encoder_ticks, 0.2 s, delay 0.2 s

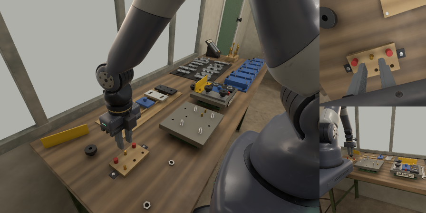R joints -15 46 99 0 35 17, 455 109 65, 0 0 -100, -2 -100 0, 24. Torso joints 535. Base. Camera 157 352 438, 48 -69 -54, -81 -58 2
1873,2568,3175,2046,2451,2236,24,535,0,0,2048

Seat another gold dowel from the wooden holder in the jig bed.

1872,2581,3170,2050,2440,2234,24,535,0,0,2048
